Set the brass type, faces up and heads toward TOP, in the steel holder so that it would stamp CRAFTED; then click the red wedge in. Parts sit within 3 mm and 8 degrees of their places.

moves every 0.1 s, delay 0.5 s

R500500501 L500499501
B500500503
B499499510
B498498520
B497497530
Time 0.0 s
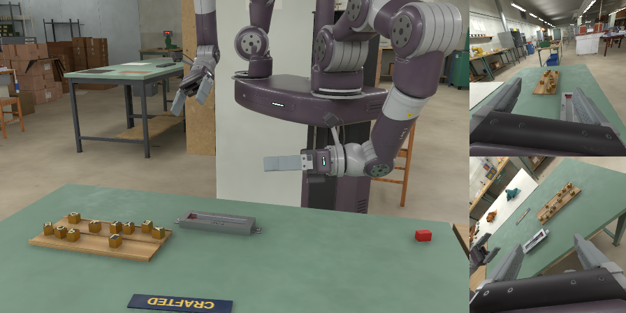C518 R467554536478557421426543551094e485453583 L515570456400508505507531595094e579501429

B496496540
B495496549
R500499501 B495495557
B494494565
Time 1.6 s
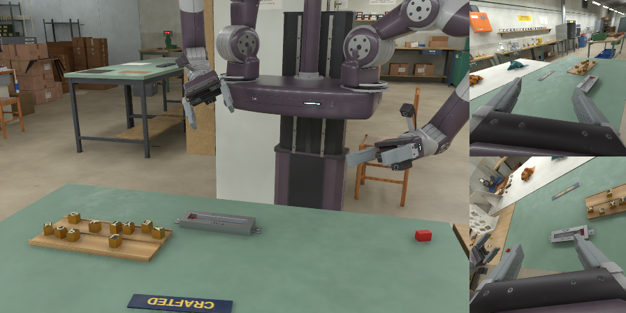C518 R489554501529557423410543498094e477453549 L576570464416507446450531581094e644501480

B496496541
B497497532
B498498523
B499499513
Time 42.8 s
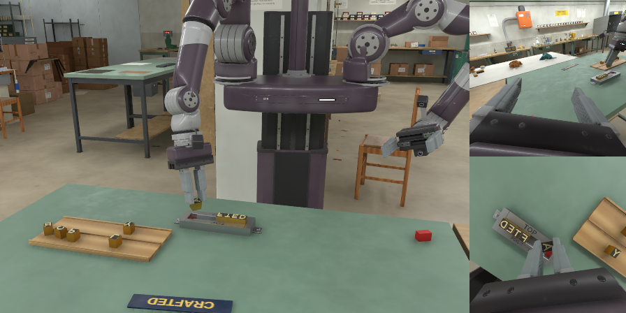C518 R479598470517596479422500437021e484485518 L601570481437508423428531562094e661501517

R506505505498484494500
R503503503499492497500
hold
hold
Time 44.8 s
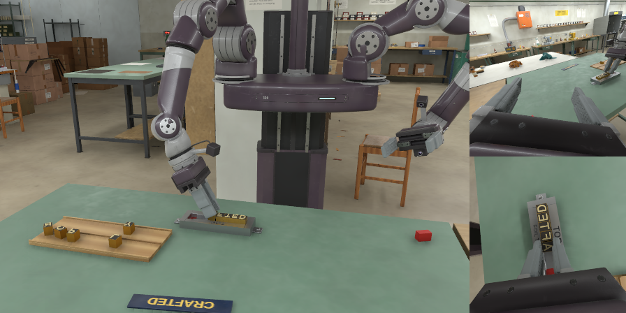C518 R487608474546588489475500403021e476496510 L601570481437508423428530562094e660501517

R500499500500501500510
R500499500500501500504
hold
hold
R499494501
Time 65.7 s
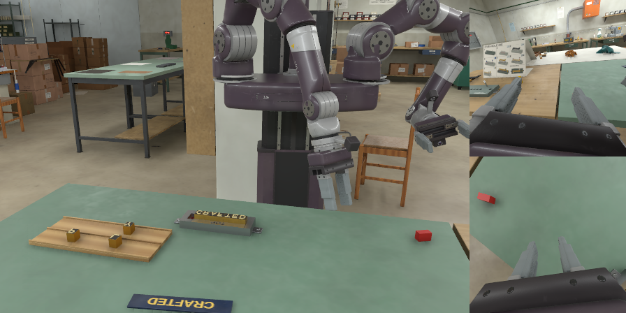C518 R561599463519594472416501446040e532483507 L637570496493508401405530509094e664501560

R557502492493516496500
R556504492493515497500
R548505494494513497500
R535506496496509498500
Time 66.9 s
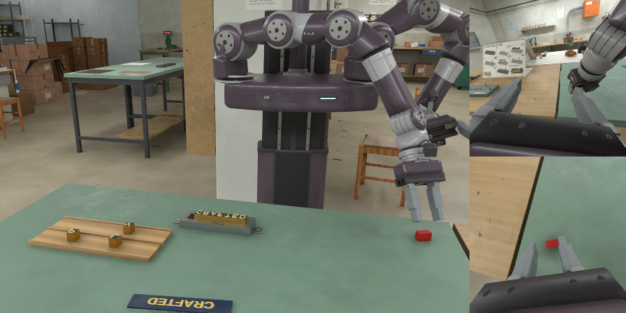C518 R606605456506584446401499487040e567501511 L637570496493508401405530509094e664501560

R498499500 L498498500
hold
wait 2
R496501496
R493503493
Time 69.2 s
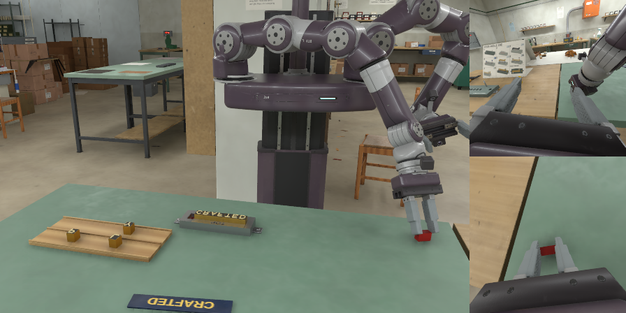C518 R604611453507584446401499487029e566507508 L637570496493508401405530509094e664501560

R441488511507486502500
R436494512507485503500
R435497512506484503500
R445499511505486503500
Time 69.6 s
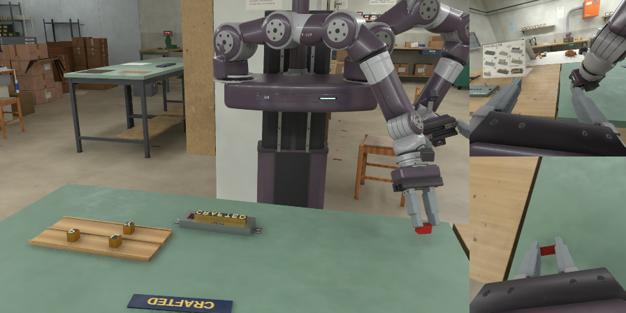C518 R601604453509584447401500484029e563495507 L637570496493508401405530509094e664501560

R462500508503491503500
R475500505502495502500
R480499503502495501500
R480499503501495501500
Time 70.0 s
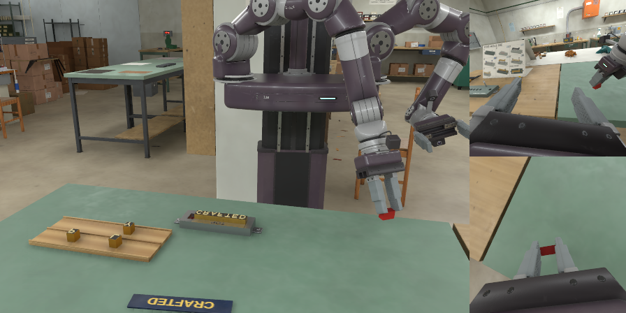C518 R581599457516588455406500466029e551485503 L636570496493508401405530509094e664501560

R480499503501495501500
R479499504501495500500
R478499505501495500500
R477499505501494499500
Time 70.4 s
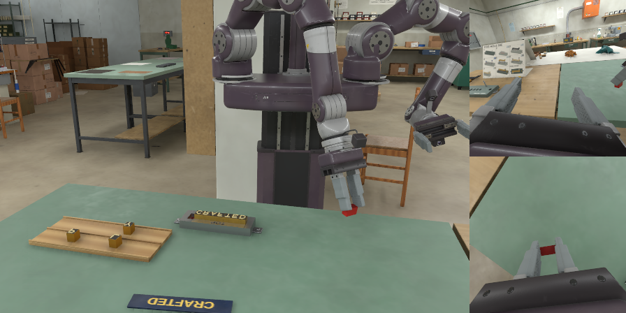C518 R563598461520591463413500451029e536481503 L636570496493508401405530509094e664501560

R476499504502493498500
R475500503503493497500e475505509
R477496503502492496500e484491494
R466499504500490498500e482489490
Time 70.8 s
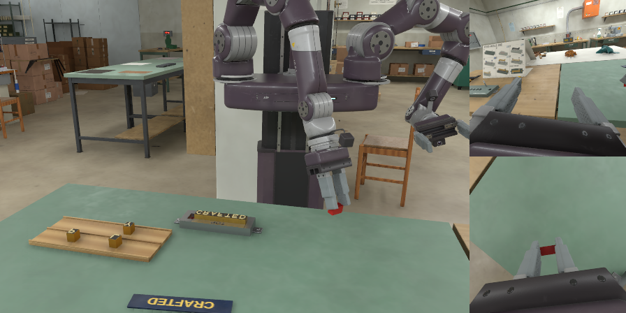C518 R557598462521591465416498446029e529483508 L636570496493508401405530509094e664501560

R451503506499487500500e472495494
R442499507498485500500
R439501510498484500500
R438502510498484499500
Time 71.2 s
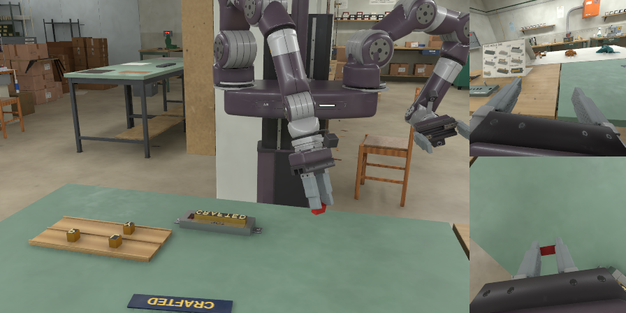C518 R547597464523592469420499440029e517485516 L636569497493508401405530509094e664500560

R439501509498484499500
R439501510498484498500
R438502511498484497500
R440504511498484496500
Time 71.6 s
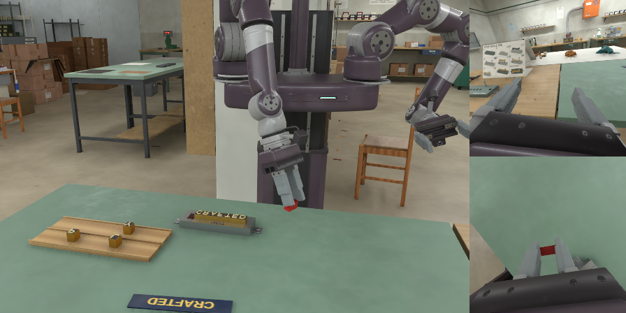C518 R530597467529592473431500427029e507483515 L637570496493508401405530509094e664501560

R441505511498484496500
R448506511499486496500
R461507509500490497500
R477507505501494499500
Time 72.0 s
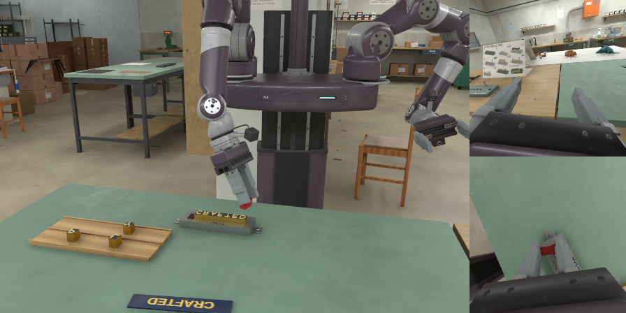C518 R502598472541589478452500412029e485485514 L637570497493508401405530509094e664501560

R490504502
hold
R500499501500499501500
hold
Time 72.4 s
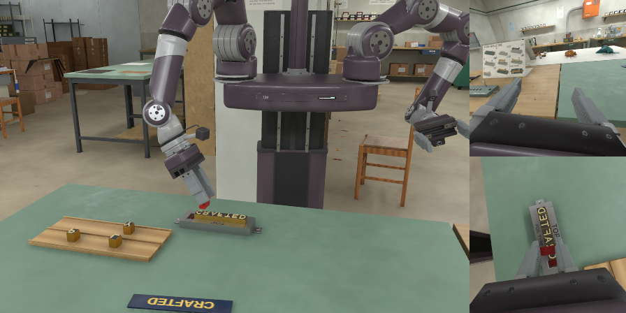C518 R479600477552584484471499404029e468491513 L636570496493508401405530509094e664501560

hold
R500504499
R501508498
R501509498
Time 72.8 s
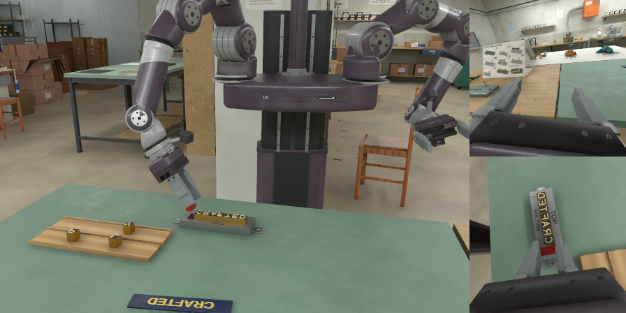C518 R475601478553584486474500403029e466492512 L636570496493508401405530509094e664501560

R500508499
R499506500
R499505500
R500505500
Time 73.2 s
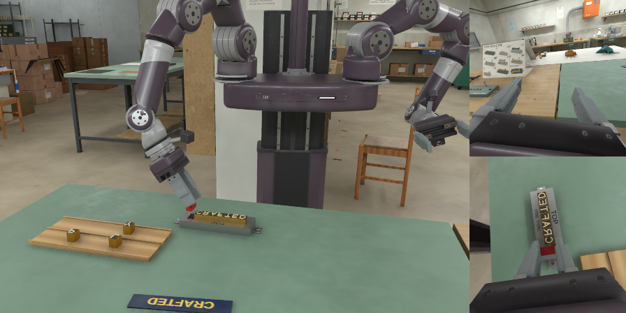C518 R476602478552584487475500403029e466494511 L636570497493508401405530509094e664501560

R500506501
R499507500
R499506499
R500505500
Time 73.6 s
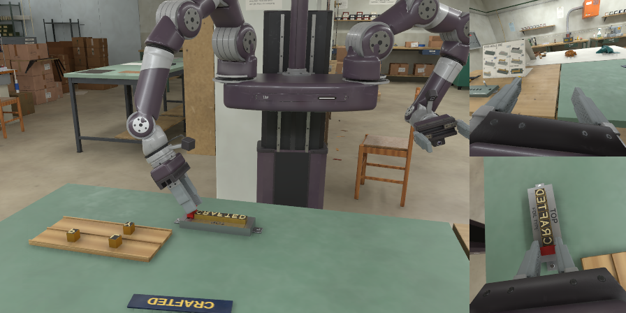C518 R476605477552584487475500403029e466496511 L636570496493508401405530509094e664501560

R500506500
hold
hold
R500503500
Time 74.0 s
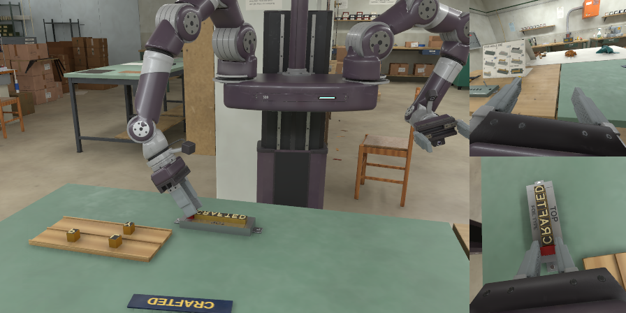C518 R476608477553584487475500403029e466498510 L636570497493508401405530509094e664501560

R500501500
R500500500
R500498500
hold
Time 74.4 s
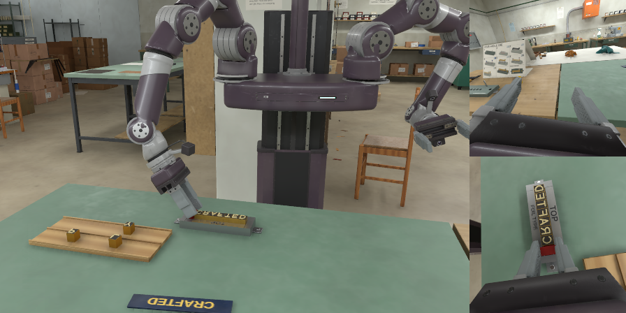C518 R476608477553584487475500403029e465499510 L637570497493508401405530509094e664501560

hold
hold
R500499501
hold
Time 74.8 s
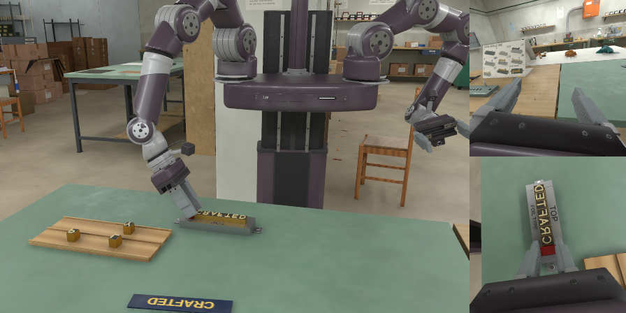C518 R476608477553584487475500403029e466498510 L636570496493508401405530509094e664501560

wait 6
R500499501500500500531
hold
hold
hold
R499497500
R498486500
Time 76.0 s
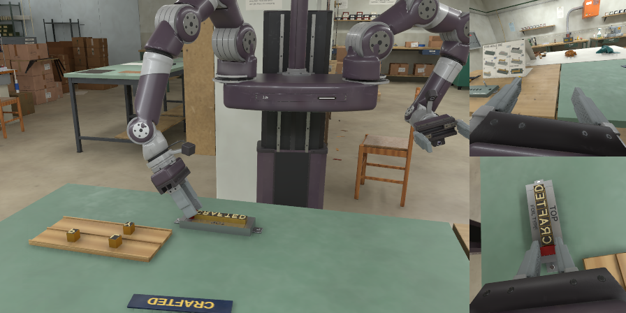C518 R476608477553584487475500403030e466498510 L636570496493508401405530509094e664501560

R495472500
R490457502
R486450504
R486457504500499499500
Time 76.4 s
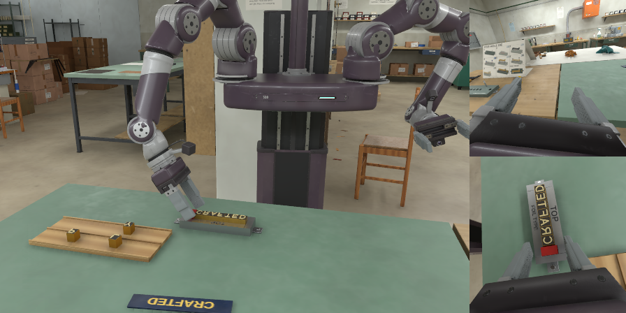C518 R476608478553584487475500403060e466498510 L636570497493508401405530509094e664501560

R489471503
R494485501
Re492487492
hold
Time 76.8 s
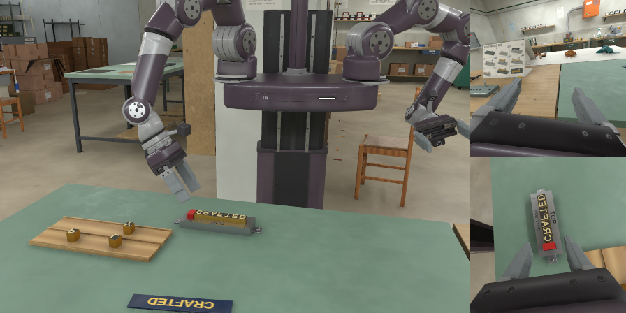C518 R472591478552584486475500403060e467485515 L636570496493508401405530509094e664501560

Re493491492
hold
hold
Re497494495
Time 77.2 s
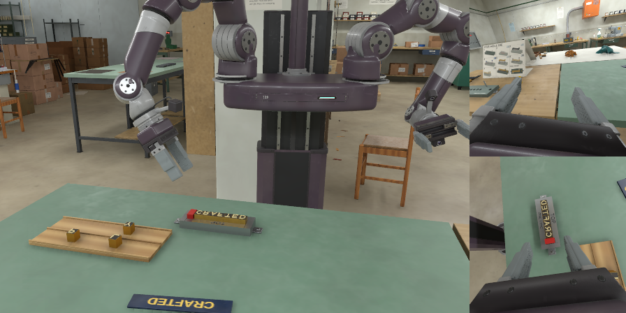C518 R469583479553584486476500403060e467480517 L636570497493508401405530509094e664501560

Re495492494
Re496493494
hold
hold
hold
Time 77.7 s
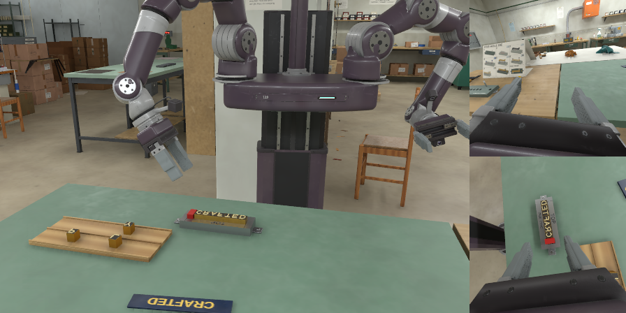C518 R469583479553584487476500403060e466479516 L636570497493508401405530509094e664501560

hold
hold
hold
hold
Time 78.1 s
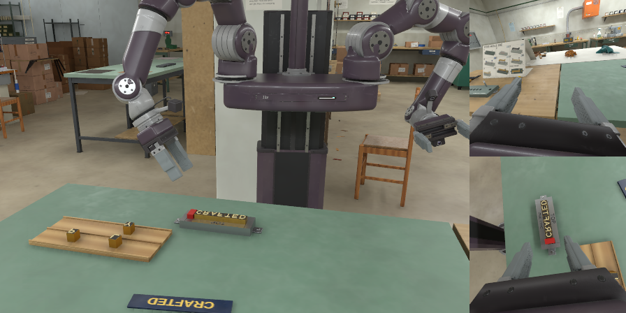C518 R469583479553584487476500403060e465477515 L636570496493508401405530509094e664501560

hold
hold
hold
hold
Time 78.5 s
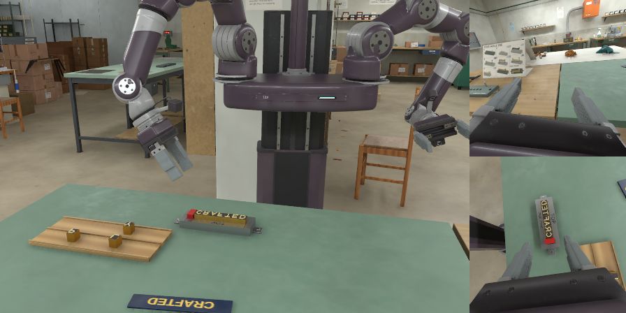C518 R469583479553584487476500403060e465477515 L636570496493508401405530509094e664501560

hold
hold
hold
hold
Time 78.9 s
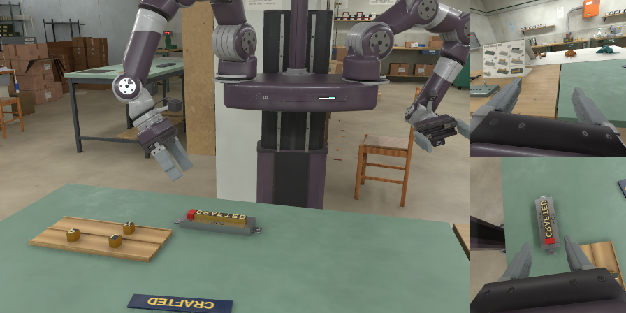C518 R469583479553584487476500403060e465477515 L636570496493508401405530509094e664501560

done
